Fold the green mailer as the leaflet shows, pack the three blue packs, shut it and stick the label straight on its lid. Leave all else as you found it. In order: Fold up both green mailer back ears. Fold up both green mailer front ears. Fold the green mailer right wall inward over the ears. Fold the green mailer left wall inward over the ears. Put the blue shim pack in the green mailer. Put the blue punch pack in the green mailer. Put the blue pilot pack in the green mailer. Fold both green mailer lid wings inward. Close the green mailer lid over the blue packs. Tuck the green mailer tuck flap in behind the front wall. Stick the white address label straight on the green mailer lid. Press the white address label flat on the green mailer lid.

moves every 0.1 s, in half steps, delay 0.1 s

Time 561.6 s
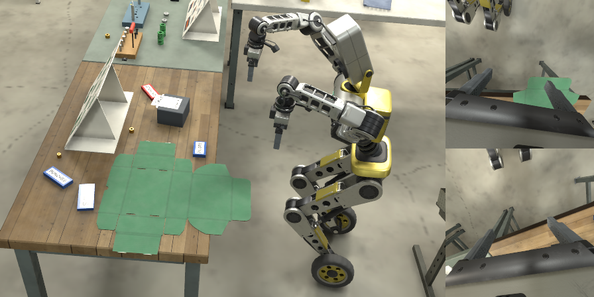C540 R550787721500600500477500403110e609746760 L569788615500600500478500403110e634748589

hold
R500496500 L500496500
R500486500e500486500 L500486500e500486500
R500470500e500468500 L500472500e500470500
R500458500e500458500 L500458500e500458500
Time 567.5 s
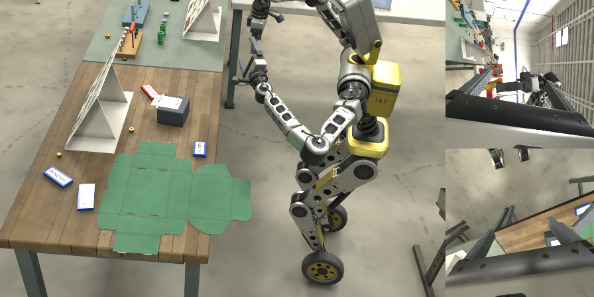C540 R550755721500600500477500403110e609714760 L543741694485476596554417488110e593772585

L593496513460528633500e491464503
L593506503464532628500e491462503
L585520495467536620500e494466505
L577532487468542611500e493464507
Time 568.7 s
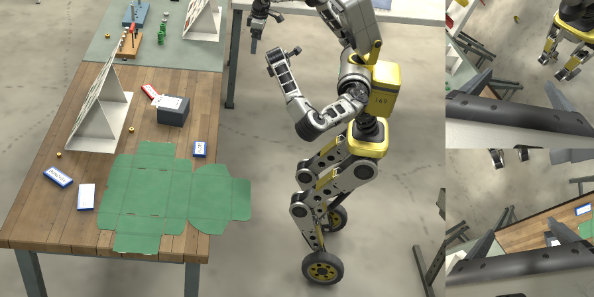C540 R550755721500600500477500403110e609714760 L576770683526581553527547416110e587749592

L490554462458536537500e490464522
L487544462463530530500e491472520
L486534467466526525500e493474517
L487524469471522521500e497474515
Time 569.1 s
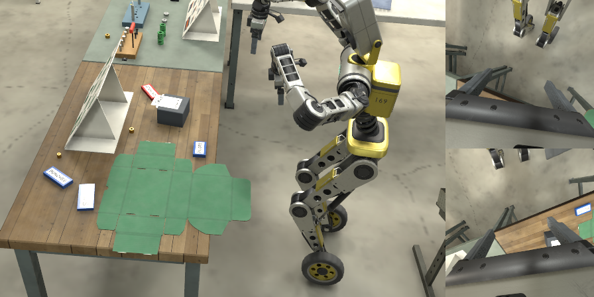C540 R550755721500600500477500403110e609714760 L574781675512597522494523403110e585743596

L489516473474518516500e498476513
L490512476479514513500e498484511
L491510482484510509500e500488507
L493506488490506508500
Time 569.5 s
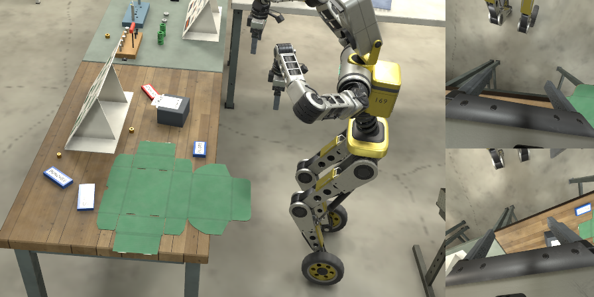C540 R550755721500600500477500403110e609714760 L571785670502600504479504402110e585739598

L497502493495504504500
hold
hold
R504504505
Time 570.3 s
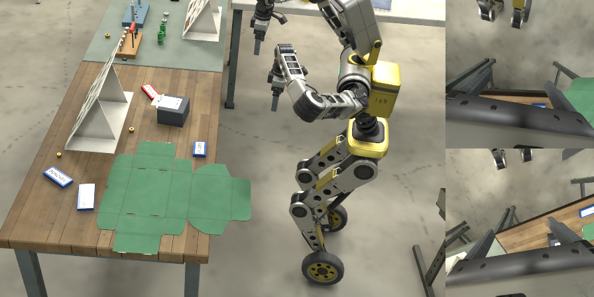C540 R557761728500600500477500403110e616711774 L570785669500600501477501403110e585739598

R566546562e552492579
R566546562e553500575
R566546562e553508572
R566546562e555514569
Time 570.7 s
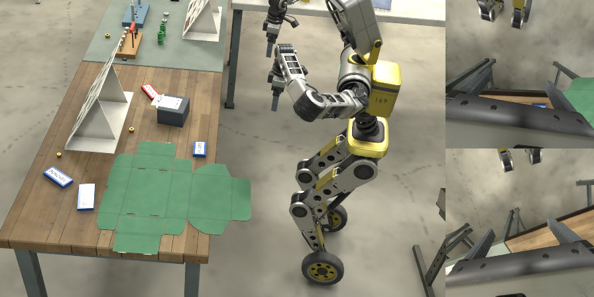C540 R571770741500600500477500403110e628711790 L570785669500600501477501403110e585739598

R566546562e550530575
R565546564e548544579
R565546564e547556580
R562542559e548560571
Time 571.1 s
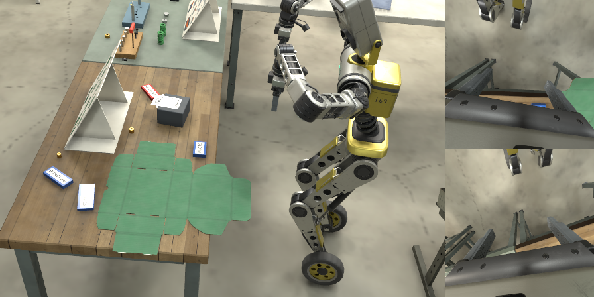C540 R586780755500600500477500403110e639719807 L570785669500600501477501403110e585739598

R538526536
hold
R500500500
hold
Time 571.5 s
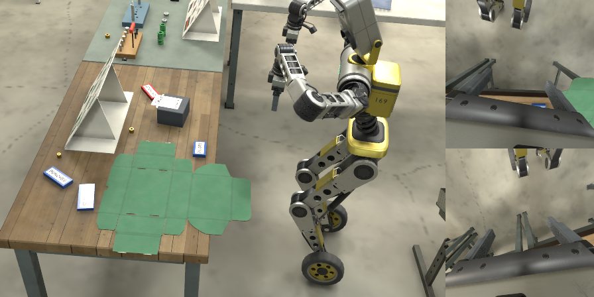C540 R592785761500600500477500403110e643725812 L570785669500600501477501403110e585739598

hold
hold
hold
B500500504
B500500511
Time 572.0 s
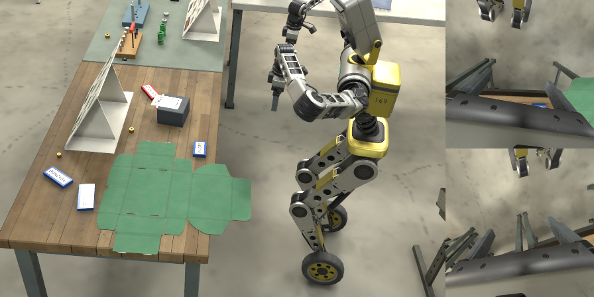C540 R592785761500600500477500403110e642724812 L570785668500600500477501403110e586739598

B500500520
B500500528
L501500498 B500500536
B500500544
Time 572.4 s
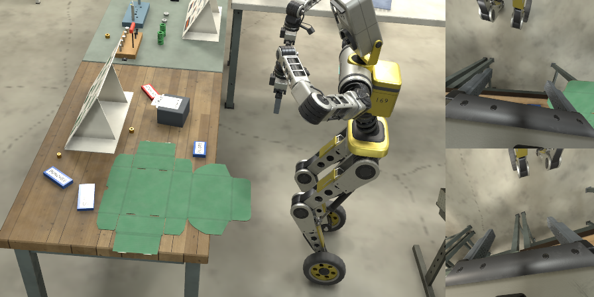C540 R588785756500600500484500401110e633724810 L572785663500600500484500401110e594739592

R499500497 B500500551
B500500557
B500500563
B500500568
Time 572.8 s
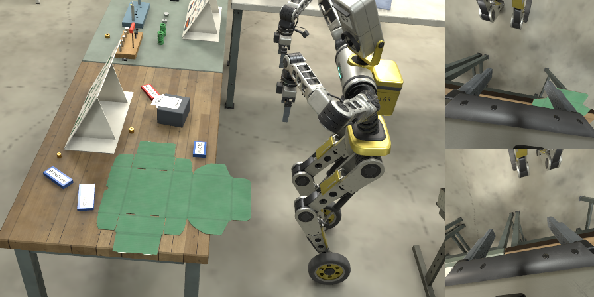C540 R580785744500600500499500400110e614724804 L579785649500600501499501400110e612739582

R500500500500498500500 L501500498 B500500573
B500500577
B500500580
B500500582
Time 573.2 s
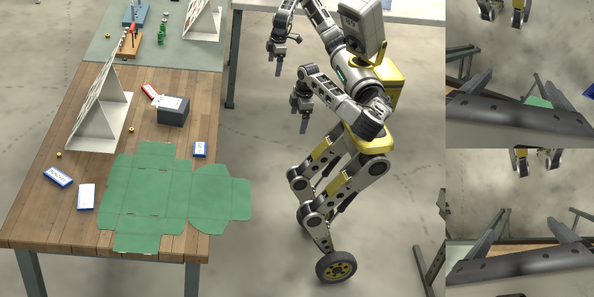C540 R571785724500600500522500402110e591724790 L592785632500600501521501402110e639739574

B500500584
L500500500498498499500 B500500584
B500500584
L500500500500500500500 B500500583
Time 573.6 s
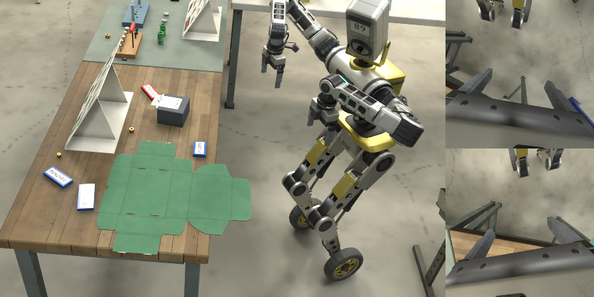C540 R567785701500600500546500411110e570724770 L610785616500600500546500411110e670739572

B500500581
B500500578
B500500575
B500500571
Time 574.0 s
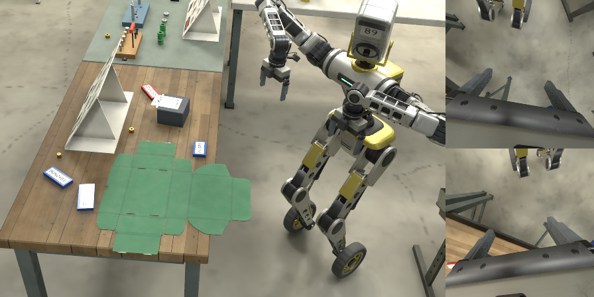C540 R568785678500600500565500424110e555724746 L630785606500600500565500424110e699739577

B500500566
B500500560
B500500553
B500500546
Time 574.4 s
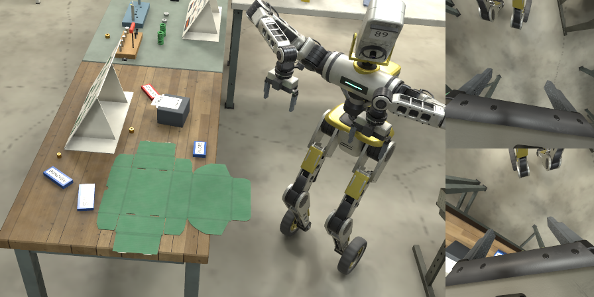C540 R573785661500600500579500438110e548724726 L648785602500600500578500438110e720739586

L497500501 B500500539
B500500532
B500500524
R499500502 B500500515
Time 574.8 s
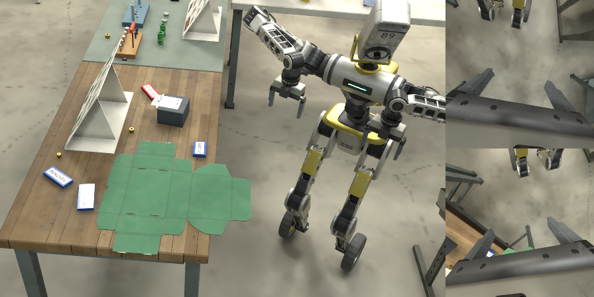C540 R578785651500600500585500447110e546724715 L658785601500600500585500447110e730739592

R499500502500502500500 B500500507
B504500502
B512500500
B523500500
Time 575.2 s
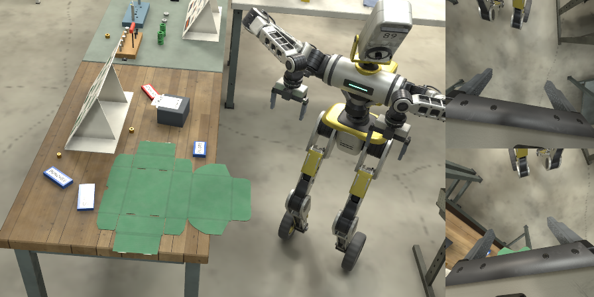C540 R578785649500600500586500448110e544724712 L659785600500600500586500449110e730739591

B534500500
B543500500
B551500500
R498500499 B558500501
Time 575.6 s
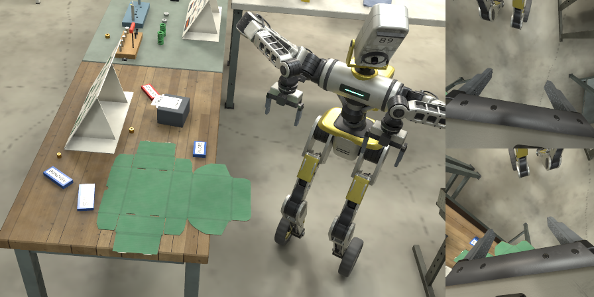C540 R570785636500600500586500448110e535724697 L651785587500600500586500449110e721739577

B563500501
B566500501
B568500500
B568500500
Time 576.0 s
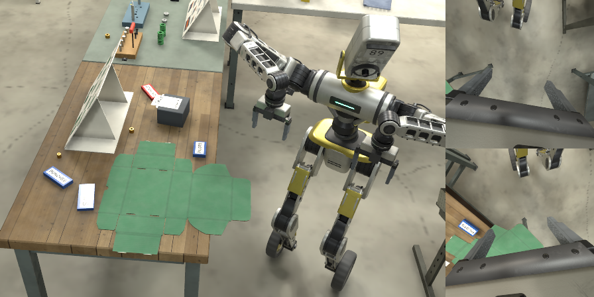C540 R556785612500600500586500448110e521724673 L638785563500600500586500449110e707739553

B567500501
B564500501
B560500500
B553500500
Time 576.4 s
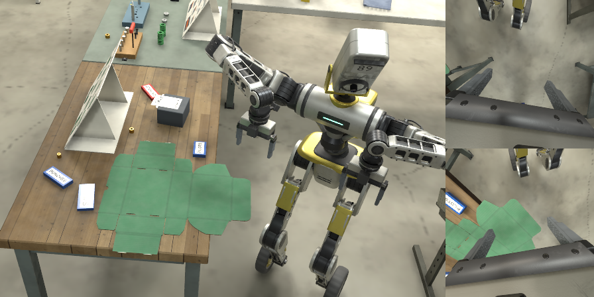C540 R541785588500600500586500449110e507724649 L623785539500600500586500449110e693739529

B546500501
B537500501
B528500500
B517500500
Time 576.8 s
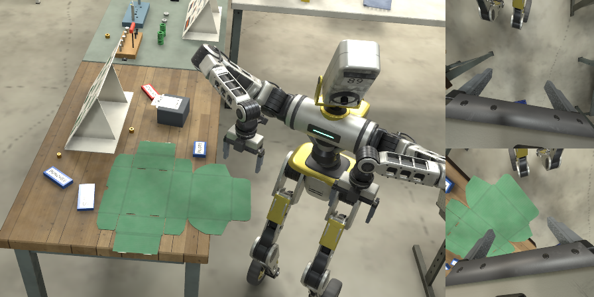C540 R532785572500600500586500449110e498724634 L613785523500600500586500449110e684739515

B507500499
B502500494
B502500484
B505500472
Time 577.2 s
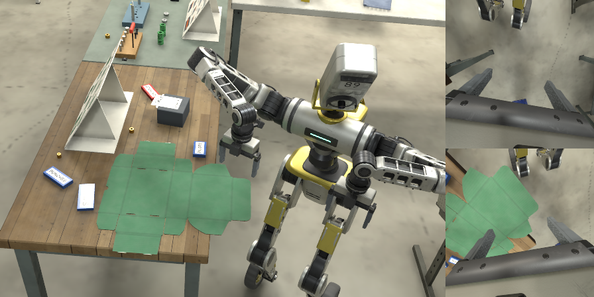C540 R530785570500600500585500448110e497724635 L611785521500600500585500448110e681739512

L496500499500502500500 B508500460
R499500502 B510500450
B511499441
B512499433
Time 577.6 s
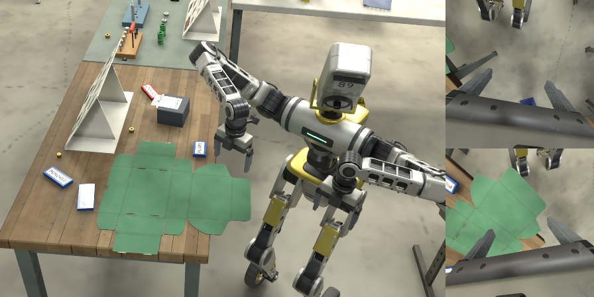C540 R523785578500600500578500437110e499725648 L597785519500600500578500437110e663738500

B514499427
B514499423
L498502499 B514499421
B514499421
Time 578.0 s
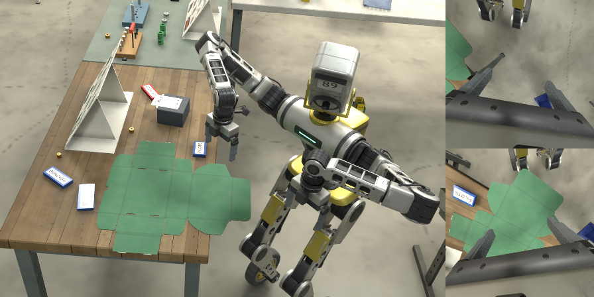C540 R513785595500600500562500422110e506725669 L572785520500600500562500422110e632739487

B514499423
R500500500 B514499426
B513499431
B511500437
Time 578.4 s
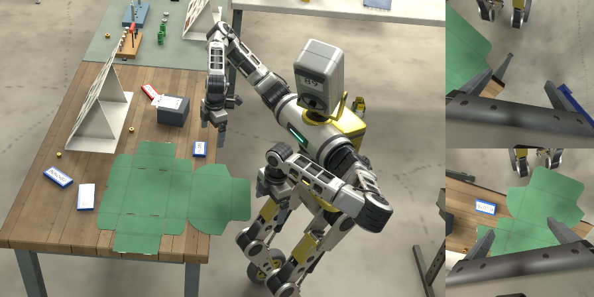C540 R508785613500600500543500410110e516725687 L548785527500600500543500410110e600739481

B510500446
L503498499 B508500456
B506499466
B504500477
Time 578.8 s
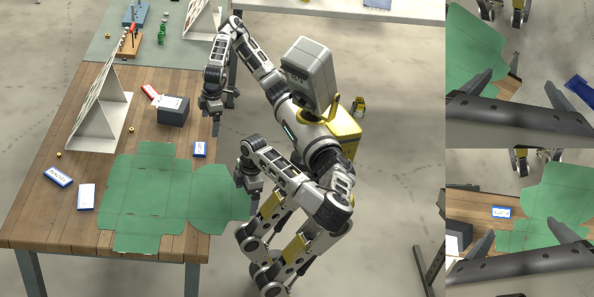C540 R506785626500600500529500404110e525725696 L533785535500600500529500404110e579739481

R501500498 B502500490
L502502497
R499500497
L500500500
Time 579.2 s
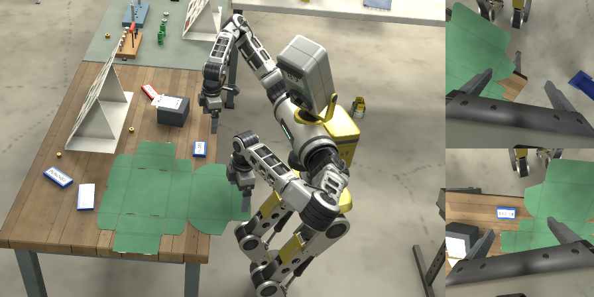C540 R506785628500600500526500403110e526725697 L531785536500600500526500403110e577739481

hold
hold
hold
R461480507491536503500
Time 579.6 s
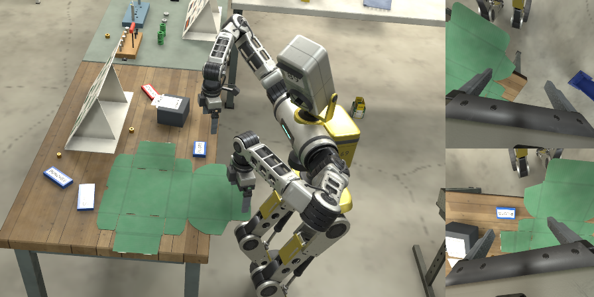C540 R506785628500600500526500403110e526724697 L531785536500600500526500403110e577739481

R421460516481574504500e507524529
R404450524475590505500
R404452524477588506500
R405450522477588506500e503510509
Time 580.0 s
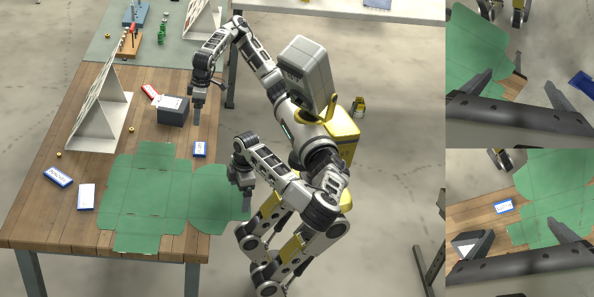C540 R490777632494599488476487404110e528728702 L531785537500600500526500403110e577739481

R404450524477588506500e498508503
R401452525477588506500
R401456525477590506500
R400460526478590507500
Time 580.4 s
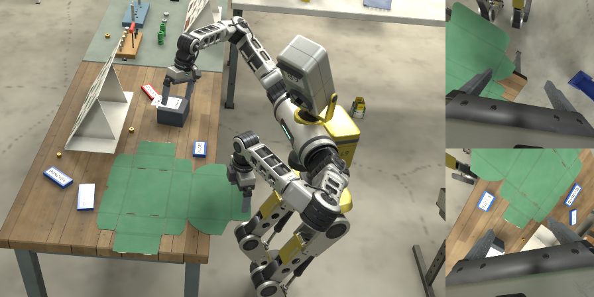C540 R469766637479596479424471442110e527729701 L531785537500600500526500403110e577739482

R399464528477588506500
R400472526471586507500
R403478526464584507500
R403482526461582507500
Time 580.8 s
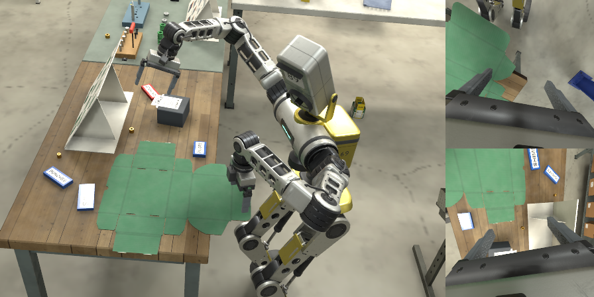C540 R448760643462590480407463506110e524727697 L531785536500600500526500403110e577739482

R403484526460582509500
R402488527460582509500
R400492529460582509500e466514467
R400494529460582509500
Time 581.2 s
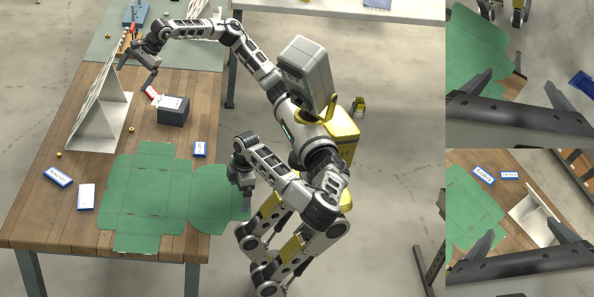C540 R427756649446582482433470568110e518729691 L531785536500600500526500403110e577739482

R403498528461582507500
R409496527464576507500
R417496526467568506500
R439496519476552508500
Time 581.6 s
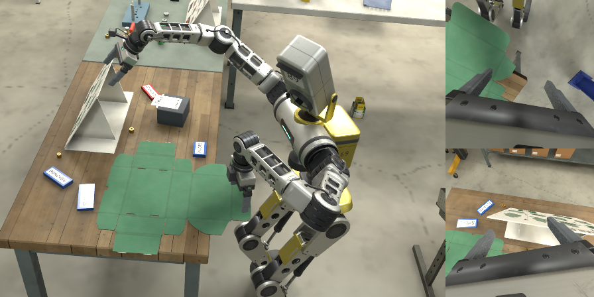C540 R408755656435576495483492598110e509731677 L531785536500600500526500403110e577739482

R469498506489526505500
hold
hold
hold
